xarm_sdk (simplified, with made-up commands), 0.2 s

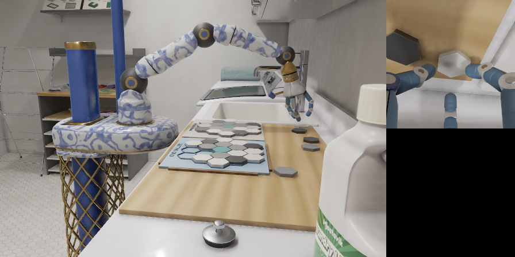R 734 88 64, 30 5 -95, 33 93 16, 46, tips 0 -31 147, 27 15 147, -27 15 147. Base. Camera 529 -1258 328, -17 96 -24, 98 18 0
arm.set_servo_cartesian([733.6, 88.1, 64.4, 170.5, 15.3, 157.8])
arm.set_gripper_position(273)
arm.move_thumb(0.0, -30.7, 146.7)
arm.move_index(26.6, 15.3, 146.5)
arm.move_middle(-27.0, 15.5, 146.6)
base.move(0.0, 0.0, 0.0)

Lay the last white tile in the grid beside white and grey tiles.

arm.set_servo_cartesian([743.1, 95.5, 56.2, 170.0, 16.4, 156.5])
arm.set_gripper_position(272)
arm.move_thumb(0.0, -30.7, 147.1)
arm.move_index(26.7, 15.3, 146.6)
arm.move_middle(-27.3, 15.5, 146.7)
base.move(0.0, 0.1, 0.0)
